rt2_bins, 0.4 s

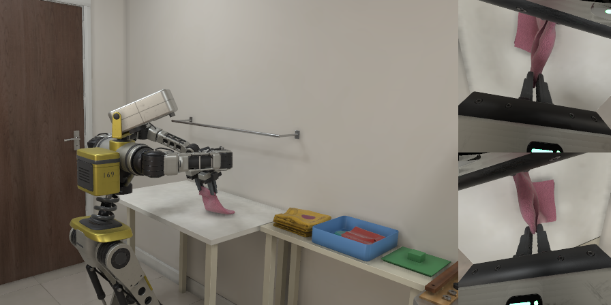R 533 -31 126, 29 -1 -96, 96 -1 29, 11. L 535 72 127, 29 -1 -96, -96 1 -29, 8. Base. Camera -818 -1499 649, 69 70 -16, 72 -70 4

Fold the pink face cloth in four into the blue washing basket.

0 77 129 93 130 159 130 237 77 129 93 128 159 128 240 128 128 128
